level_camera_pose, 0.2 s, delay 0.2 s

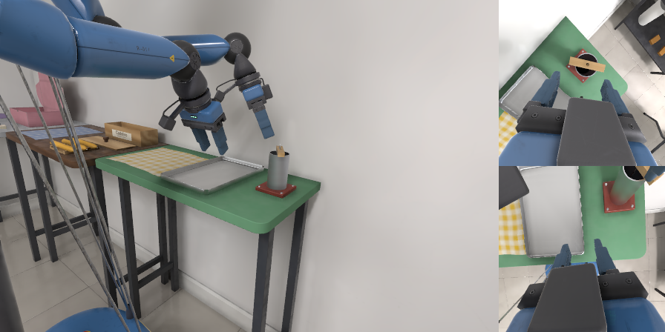R -83 154 651, 24 87 43, 87 1 -50, 47. L 55 116 718, 42 91 0, 0 0 -100, 80. Camera 289, 2 30 96, 100 -5 0
R479539413524587543587501450047 L514529429542591500500500400080

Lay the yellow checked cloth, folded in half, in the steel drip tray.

R479538413525587543587500450047 L486532441537593507525498403046
